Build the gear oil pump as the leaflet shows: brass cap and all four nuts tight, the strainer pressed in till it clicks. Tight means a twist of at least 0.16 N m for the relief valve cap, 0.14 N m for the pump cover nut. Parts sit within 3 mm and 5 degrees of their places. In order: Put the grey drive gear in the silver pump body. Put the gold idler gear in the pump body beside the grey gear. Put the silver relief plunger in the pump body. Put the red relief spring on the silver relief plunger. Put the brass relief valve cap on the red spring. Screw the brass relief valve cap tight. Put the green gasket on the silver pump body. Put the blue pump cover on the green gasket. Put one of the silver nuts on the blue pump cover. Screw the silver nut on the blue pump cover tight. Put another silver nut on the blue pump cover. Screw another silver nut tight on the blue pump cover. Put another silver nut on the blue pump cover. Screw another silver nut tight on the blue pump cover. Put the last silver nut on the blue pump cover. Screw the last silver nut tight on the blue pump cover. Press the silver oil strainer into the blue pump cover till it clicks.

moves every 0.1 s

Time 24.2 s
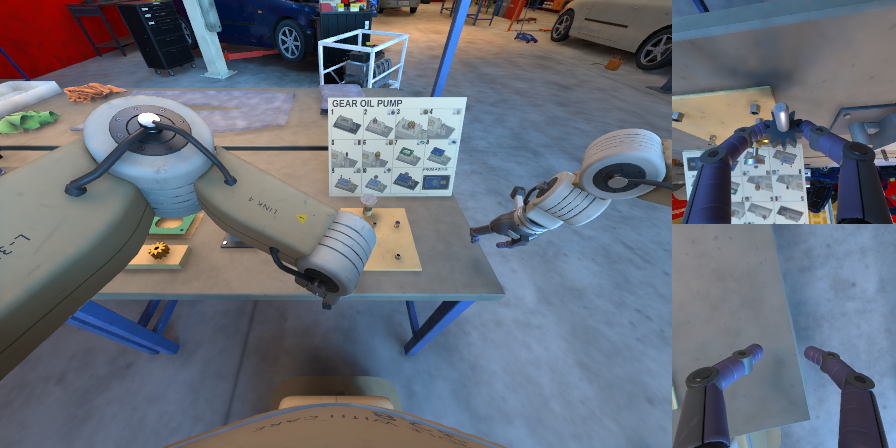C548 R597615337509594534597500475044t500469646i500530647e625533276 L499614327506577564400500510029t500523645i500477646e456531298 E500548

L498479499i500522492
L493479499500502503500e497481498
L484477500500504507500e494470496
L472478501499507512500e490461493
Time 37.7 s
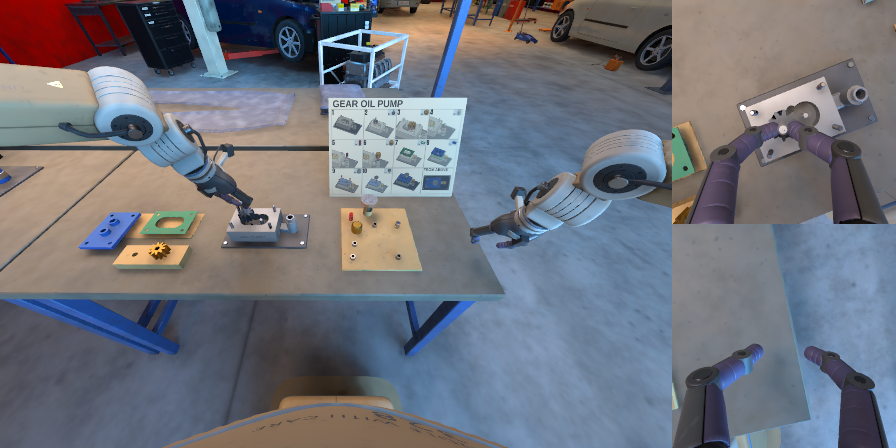C548 R597615337509594534597500475044t500469646i500530647e626533276 L437601357513593535594500466006t500511645i500488645e397515292 E500548

L499498498
hold
hold
hold
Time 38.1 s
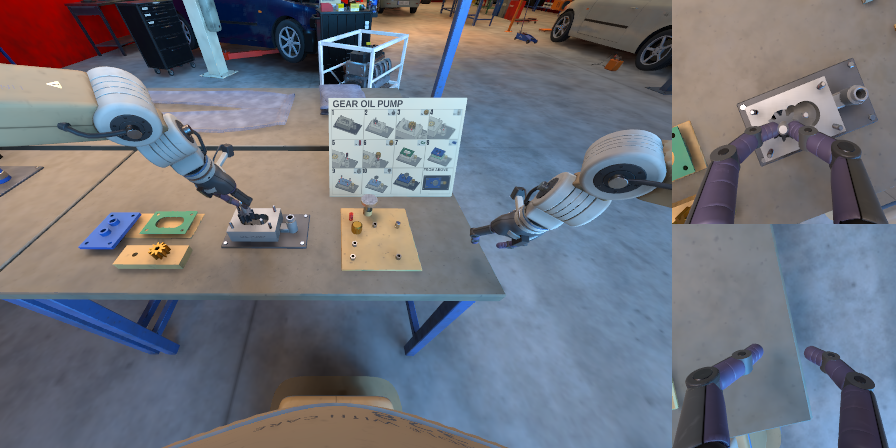C548 R597615337509594534597500475044t500469646i500530647e626533276 L437601357513593535594500466006t500511645i500488645e396515292 E500548

L499499498501498500500
L499500498501497500500
L500500498
L500500498
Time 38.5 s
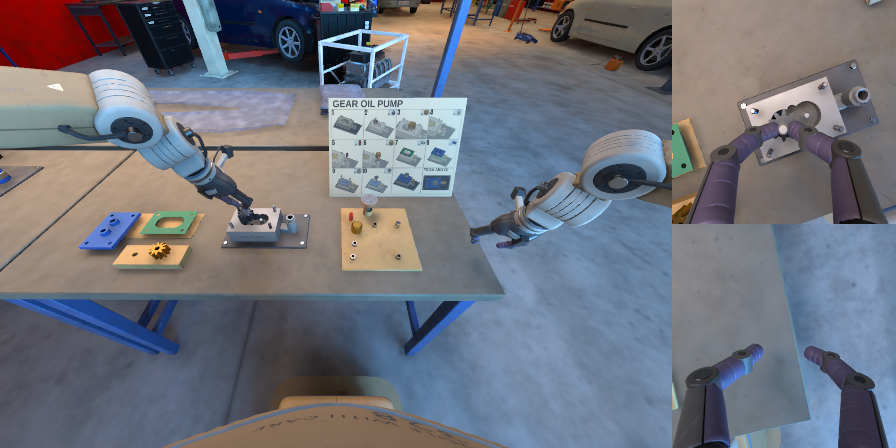C548 R597615337509594534597500475044t500469646i500530647e626533276 L437601357512593536595500469006t500511645i500488645e396515292 E500548

L499501499
L499503499
L500506499
L500508498
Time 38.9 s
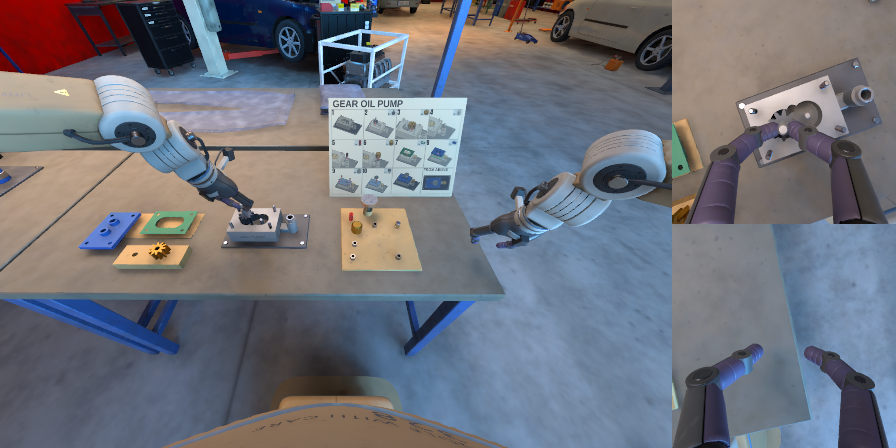C548 R597615337509594534597500475044t500469646i500530647e626533276 L437603357512593536595500469006t500511645i500488645e396517292 E500548

L499508498
L499508499
L500506499
L500503499
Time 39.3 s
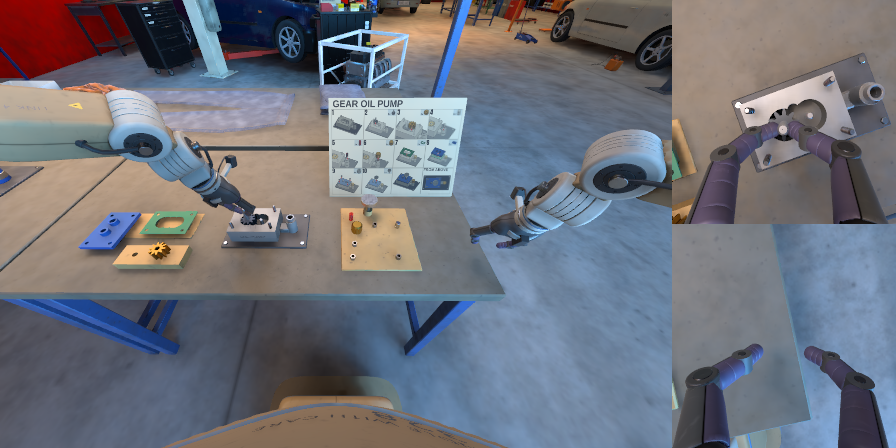C548 R597615337509594534597500475044t500469646i500530647e626533276 L437608357512593536595500469006t500511645i500488645e396519293 E500548

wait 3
L500499499t500493497i500510496
Lt500501500i500501500
L499498498t500502500i500498500
Lt500504500i500496500
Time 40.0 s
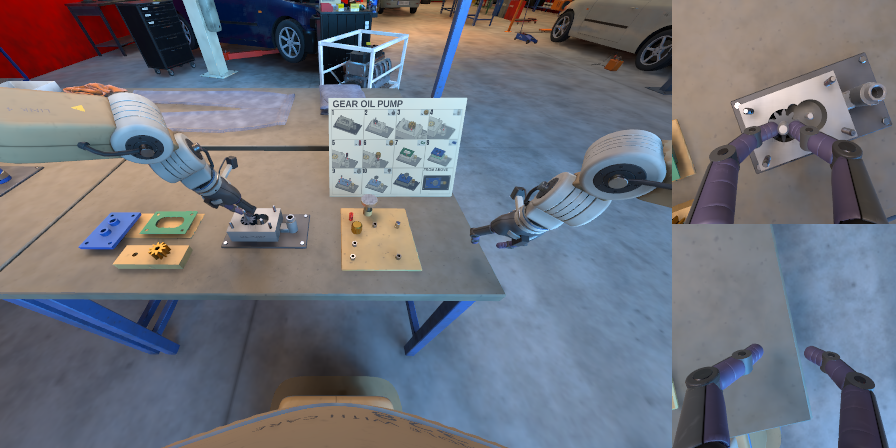C548 R597615337509594534597500475044t500469646i500530647e626533276 L437608357512593536595500469009t500513645i500487646e396519293 E500548

Lt500511500i500489500
L500499499t500521500i500480500
Lt500517501i500483501
Li500489501
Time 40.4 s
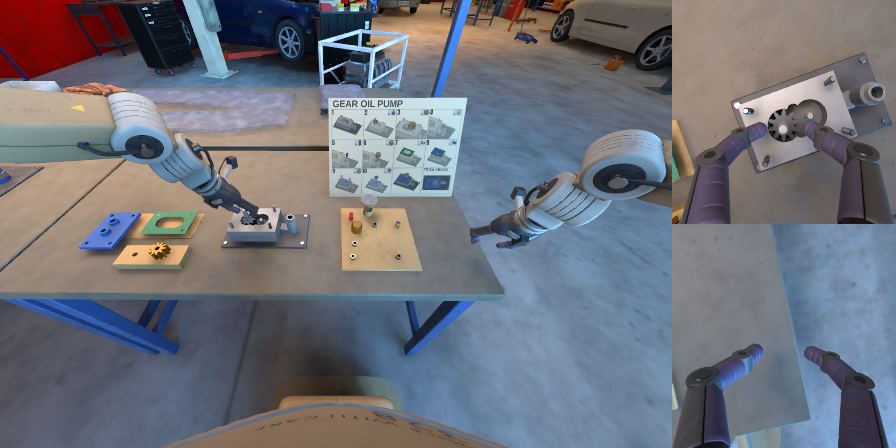C548 R597615337509594534597500475044t500469646i500530647e626533276 L437608357512593536595500469043t500531646i500471646e396519293 E500548

hold
hold
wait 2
L499495498
L499489497
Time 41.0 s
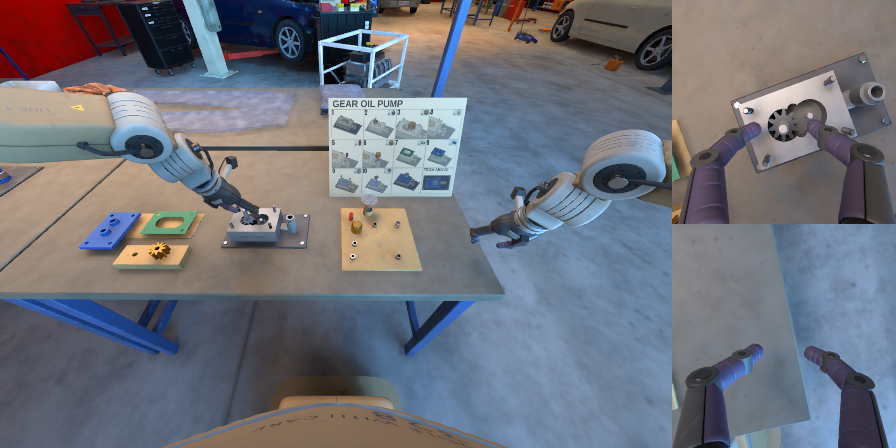C548 R597615337509594534597500475044t500469646i500530647e626533276 L437608357512593536595500469049t500533646i500467647e396519293 E500548

L499484490
L499482478499499501500
L498487464498499501500
L498496451497499501500
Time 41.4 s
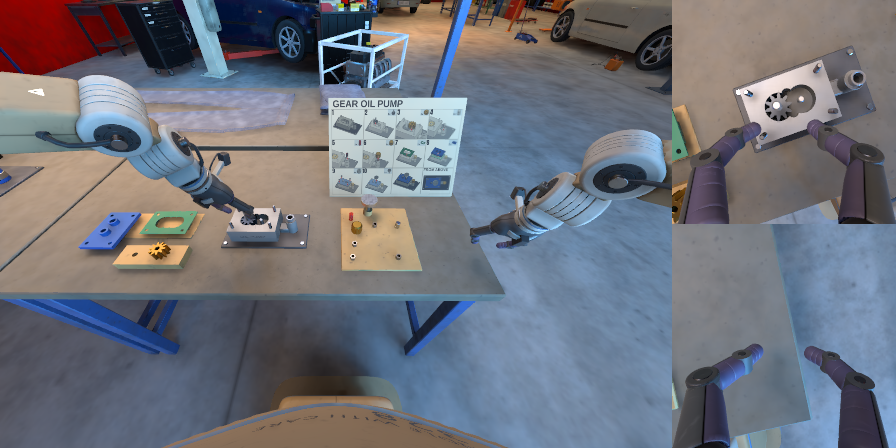C548 R597615337509594534597500475044t500469646i500530647e626533276 L436601348511593535595500470049t500533646i500467647e392514289 E500548

L498503444496498501500e485494487
L498507443496498501500e487496489
L498510445496499501500e490499492
L498512450496499501500
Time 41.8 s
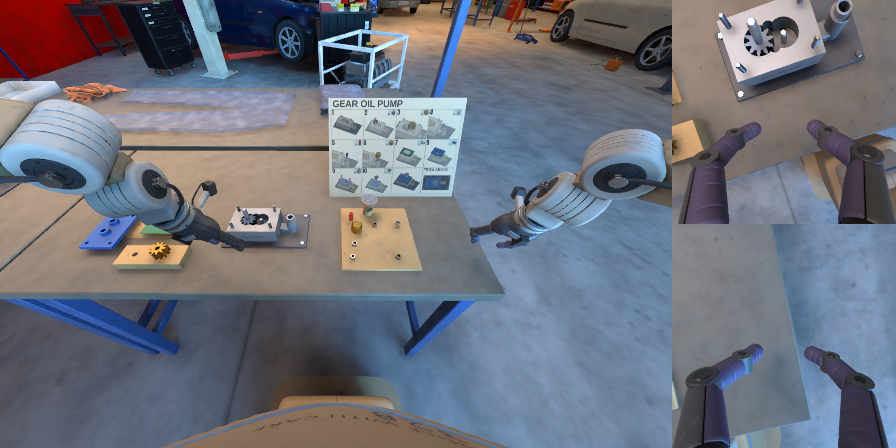C548 R597615337509594534597500475044t500469646i500530647e626533276 L436604325509594532596500472049t500533646i500467647e385512284 E500548

L498512459
L498509472
L499505484498499500500
hold
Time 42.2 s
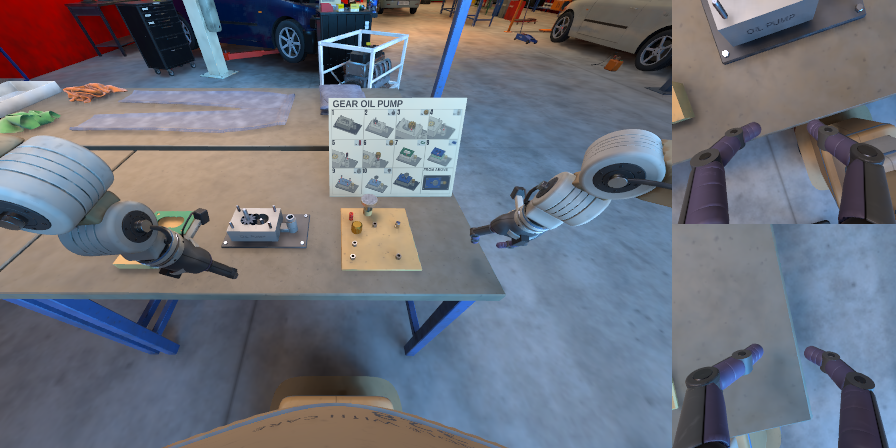C548 R597615337509594534597500475044t500469646i500530647e626533276 L435608312508595530596500473049t500533646i500467647e384514283 E500548

hold
hold
B501503500
B505511500
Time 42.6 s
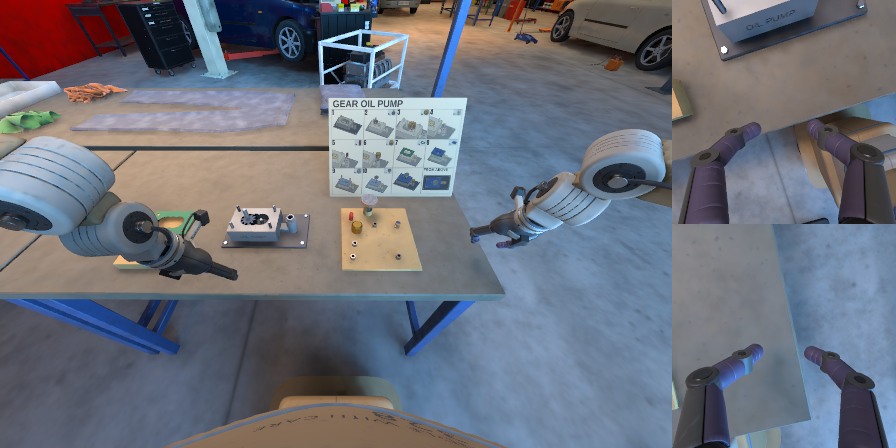C548 R597615337509594534597500475044t500469646i500530647e625533276 L435608312508595529596500473049t500533646i500467647e384514283 E500548

B510523500
B515535500
B519545500
B523552500
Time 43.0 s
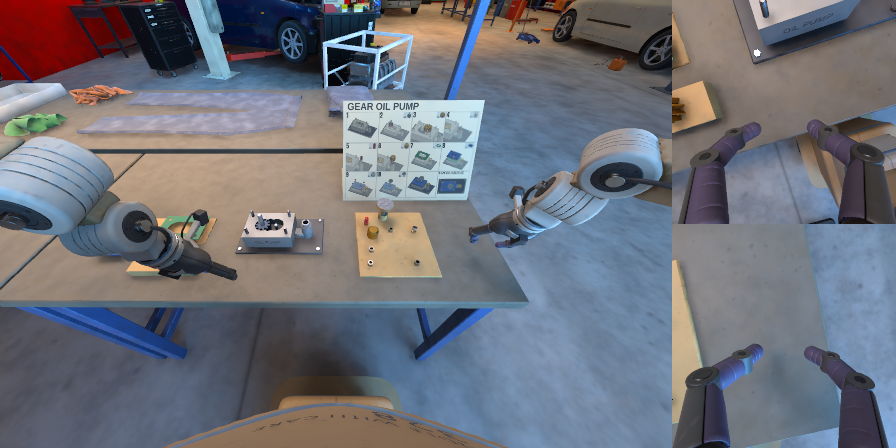C548 R596615337509594534597500475044t500469646i500530647e624533277 L434609312508596529596500473049t500533646i500467647e383514283 E500548

B524555500
B524556500
B523554500
B520546500
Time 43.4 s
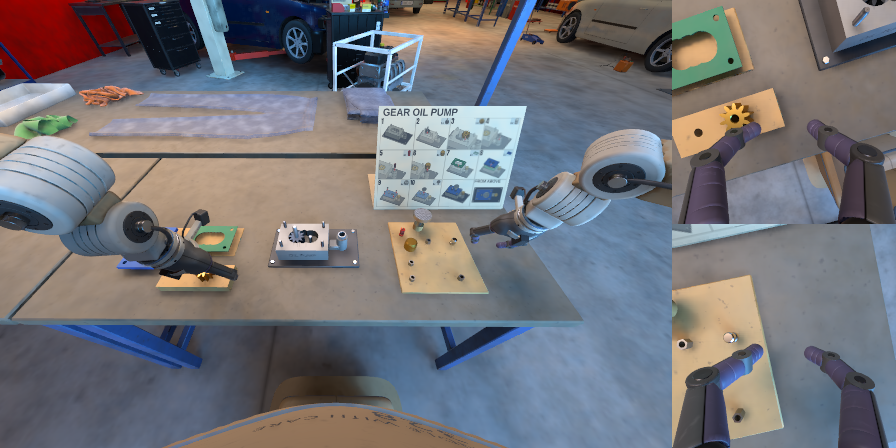C548 R597615337509594534597500475044t500469646i500530647e626533276 L435609312508596528596500473049t500533646i500467647e385514283 E500548

B517539500
B513529501
B507516501
hold
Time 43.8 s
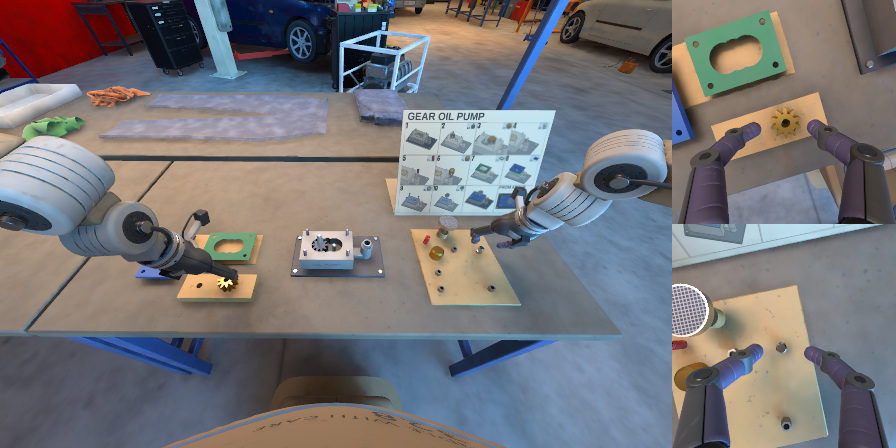C548 R598615336509594534597500475044t500469646i500530647e627533276 L436609311508595528596500473049t500533646i500467647e385514283 E500548

hold
hold
hold
hold
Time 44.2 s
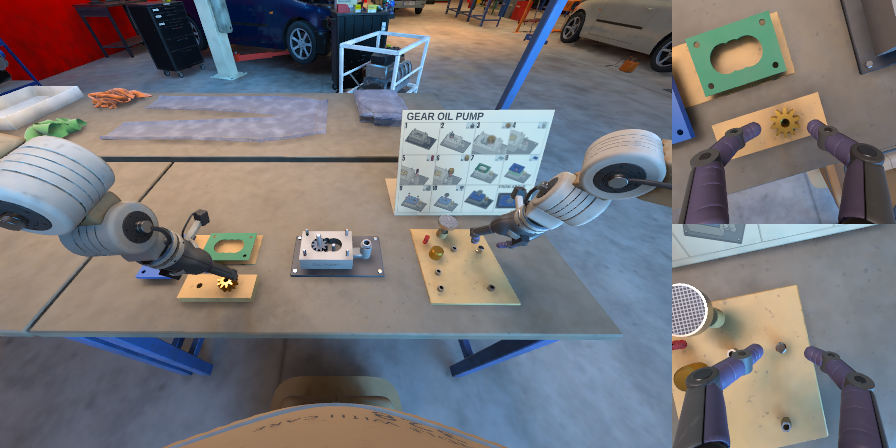C548 R597615337509594534597500475044t500469646i500530647e625533276 L435608312508596529596500473049t500533646i500467647e384514283 E500548

hold
hold
L500501499
L501505499
